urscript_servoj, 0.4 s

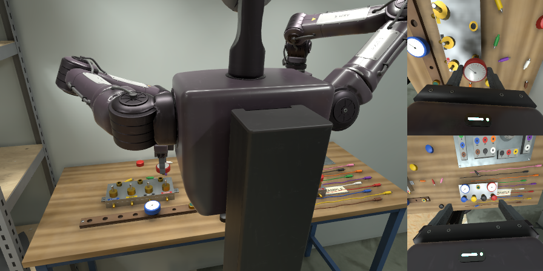R joints -12 132 25 117 -75 40 137, 405 -315 344, 0 0 -100, 0 -100 0, 110. L joints 101 34 -119 101 -66 5 57, 472 155 100, 0 0 -100, 99 -15 0, 55. Torso joints 776. Base. Camera -478 201 673, 89 -19 -42, -21 -98 1
servoj([-0.2149, 2.3100, 0.4419, 2.0487, -1.3060, 0.6910, 2.3957]) # right
rq_move(0) # right
servoj([1.7695, 0.5927, -2.0746, 1.7581, -1.1557, 0.0870, 0.9917]) # left
rq_move(128) # left
set_torso([0.776])
set_base([0.000, 0.000, 0.0000])

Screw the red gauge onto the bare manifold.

servoj([1.7392, 0.6128, -2.0969, 1.7384, -1.1239, 0.0606, 0.9501]) # left
rq_move(137) # left
set_base([0.000, 0.000, 0.0004])
